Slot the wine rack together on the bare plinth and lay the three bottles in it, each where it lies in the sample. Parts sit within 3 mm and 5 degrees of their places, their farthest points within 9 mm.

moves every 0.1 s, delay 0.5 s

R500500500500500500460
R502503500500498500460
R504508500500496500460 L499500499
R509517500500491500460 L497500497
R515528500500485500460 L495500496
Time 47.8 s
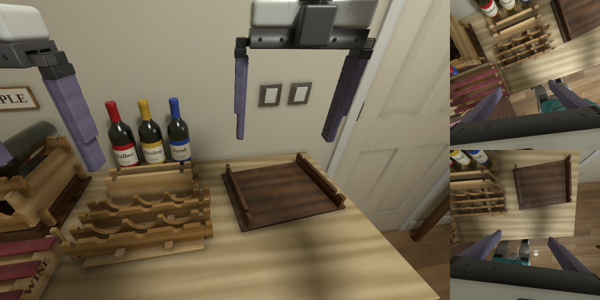C533 R526538320500600500600500495128e582483271 L442540305500600500600500495128e391487250 E503533

R520537500500480500460e526516504 L493500495
R523543500500477500460e528518503 L491500493
R524546500500475500460e528522504 L490500492
R524547500500474500460e527524504 L490500492
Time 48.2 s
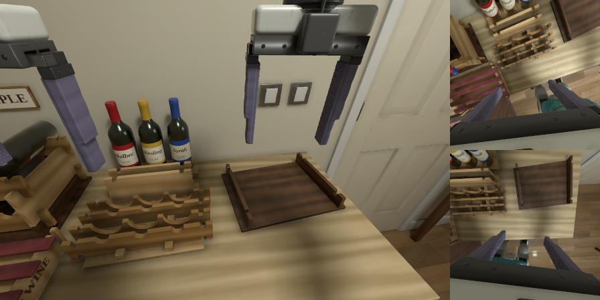C533 R527540320500600500600500500094e583484271 L441540304500600500600500495128e391487250 E503533

R524547500500474500476e525525503 L489500492
R525547500500475500500e524525501 L489500491
R523543500500477500500e521523500 L491500492
R520538500500479500500 L493500494
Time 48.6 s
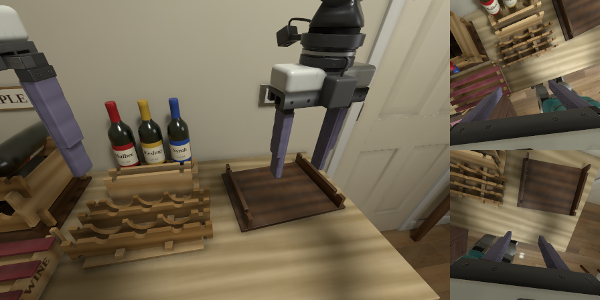C533 R536557320500600500595500531063e594491273 L438540302500600500600500495128e388488248 E503533

R516529500500484500500 L494500496
R510519500500490500500 L496500498
R505509500500495499500
R502503500
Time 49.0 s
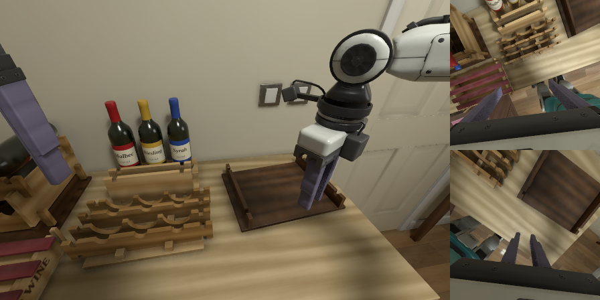C533 R547578320500600500576500565028e605502274 L433540298500600500600500495128e385492245 E503533

hold
hold
B498500501
B489500509
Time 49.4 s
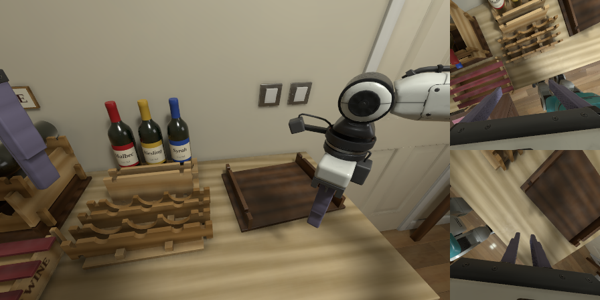C533 R553589320500600499561501579028e611510274 L431540297500600500600500495128e383493243 E503533

L500500499 B474500521
R498498498501499500500 L499499496 B463499530
B461499531
B470499524
B487500511
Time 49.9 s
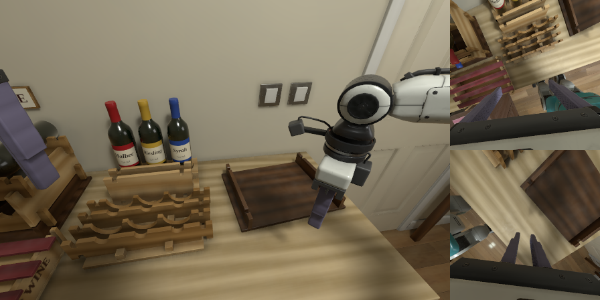C534 R553590320500600499560500580028e611510274 L431540297500600500600500495128e383493243 E503533

R502502503 B500500507
B506500515
B508500529
R498499499 B509500541
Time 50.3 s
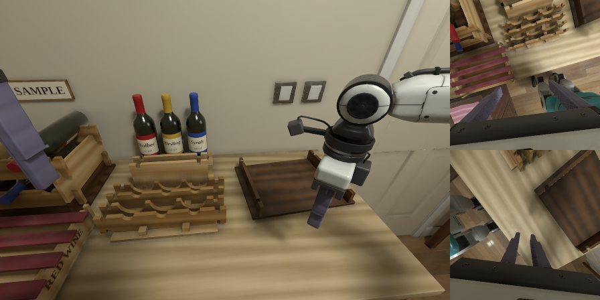C533 R553589320501600500560500580028e611510275 L431540296500600500600500495128e383494244 E503533

R498500500 B510500551
L499501500 B512501559
B513501566
R499500500 B514501572
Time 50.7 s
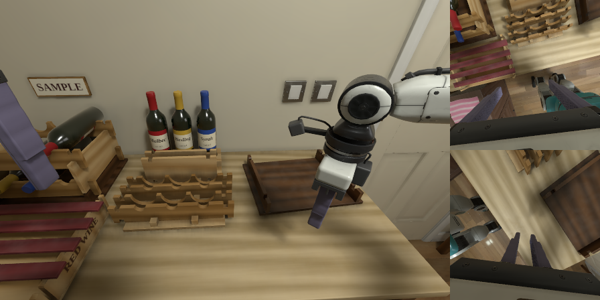C534 R553590320500600500560500580028e611510274 L431540296500600500600500495128e382493242 E503533

B515501575
B515501576
B515501576
B515501573
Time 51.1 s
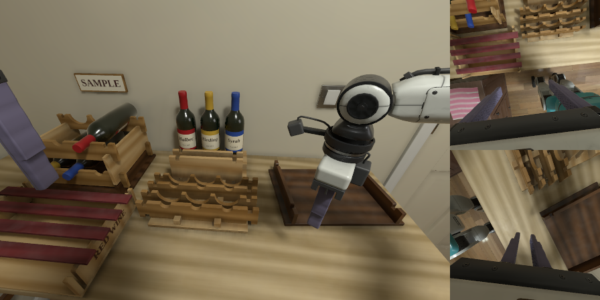C533 R553590320500600500560500580028e611510275 L431540296500600500600500495128e382494243 E503533

B514501569
B513501562
B511501554
B509500545
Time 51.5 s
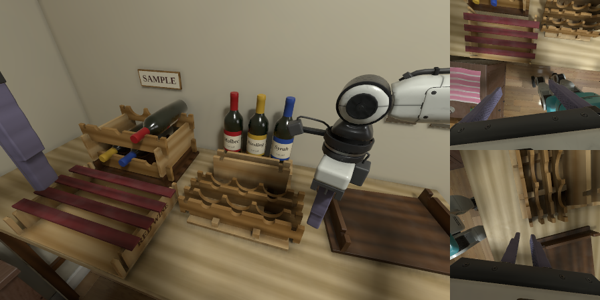C533 R553590320500600500560500580028e609510279 L431540296500600500600500495128e381494240 E503533

B507500535
L501499500 B504500523
R501500500 B502500511
R502500499 L501500500
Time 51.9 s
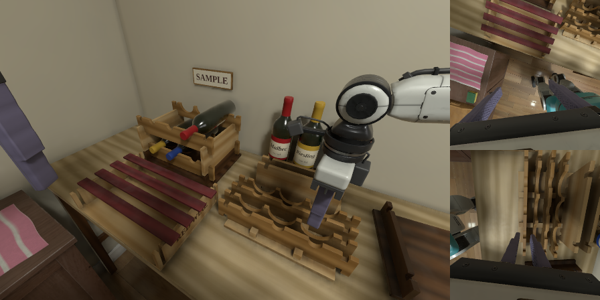C534 R553590320501600500560500580028e611510275 L431540296500600500600500495128e382494243 E503533

hold
R500500500
hold
hold
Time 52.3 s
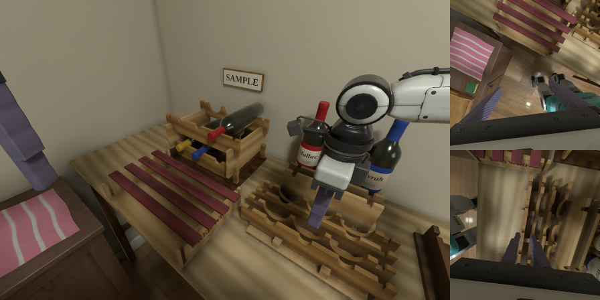C534 R553590320501600500560500580028e611510275 L431540296500600500600500495128e382494242 E503533

hold
hold
E489500
E463501
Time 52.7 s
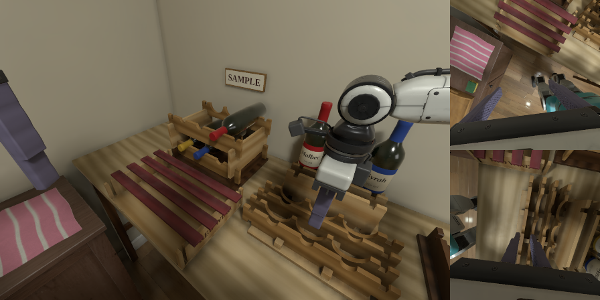C533 R553590320500600500560500580028e611510274 L431540296500600500600500495128e382493243 E503533

E429502
E399502
E380503
E377503
E390502
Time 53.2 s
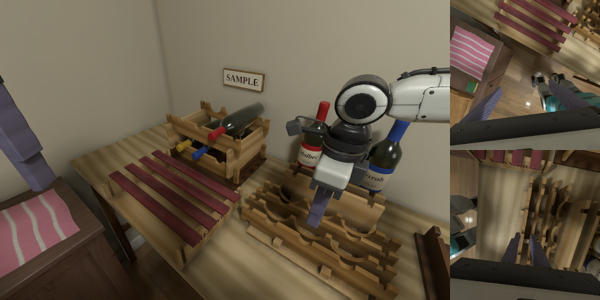C533 R551590321500600500558500582028e610510277 L430540295500600500600500497128e382493240 E502533

E419501
hold
hold
hold
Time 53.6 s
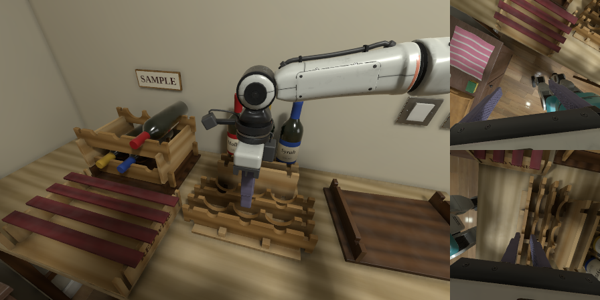C534 R516590332500600500526500597028e587510312 L412540265500600500595500532128e387493197 E481534

hold
hold
hold
hold
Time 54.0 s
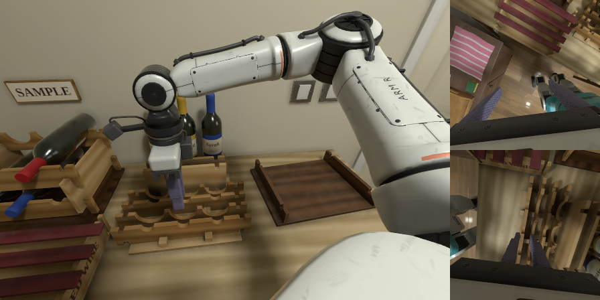C534 R475589329500600500486500599028e549510338 L405540227500600500575500567128e408493155 E458534

R500504500
R500509499
R500516499
R500523499
R500527498
R501529498
R500530499e495509503
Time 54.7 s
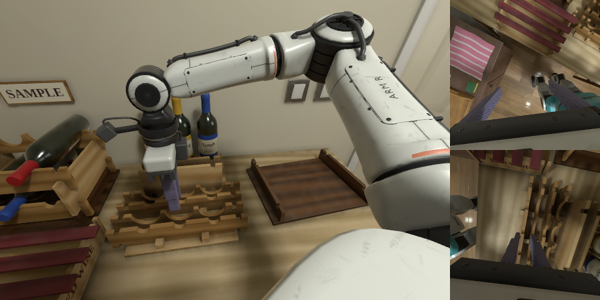C534 R473590329500600500484500599028e546510339 L405540225500600500573500568128e410493152 E457534

R500530499500501501500
R500529499
R500528500
R500524501
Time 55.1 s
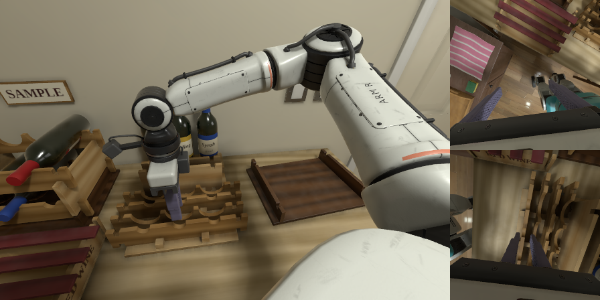C534 R473599328500600500484500599028e545514341 L405540225500600500573500568128e410493152 E457534

R500520500
R500514500
R500508500
R500503500
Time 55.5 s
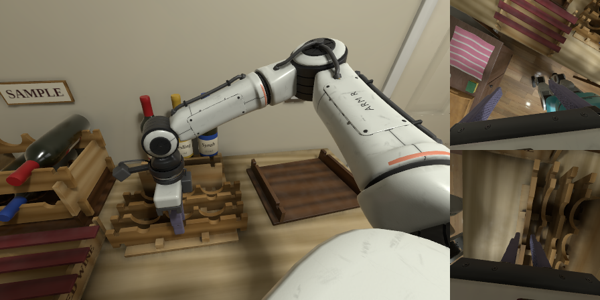C534 R473612328500600500485500599028e542519342 L405540225500600500573500568128e410493152 E457534

hold
R500499500500500500472
hold
R500500500
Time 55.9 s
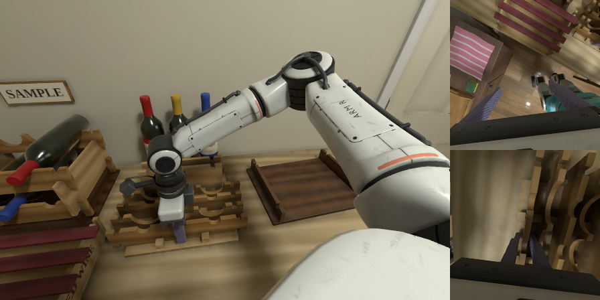C534 R473621328500600500485500599028e540523343 L405540225500600500573500568128e410493152 E457534

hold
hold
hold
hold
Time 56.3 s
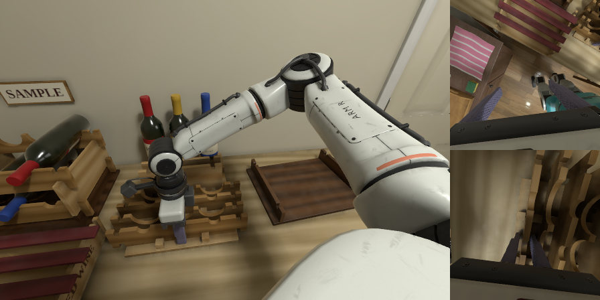C534 R473622328500600500485500599028e540524343 L405540225500600500573500568128e410493152 E457534

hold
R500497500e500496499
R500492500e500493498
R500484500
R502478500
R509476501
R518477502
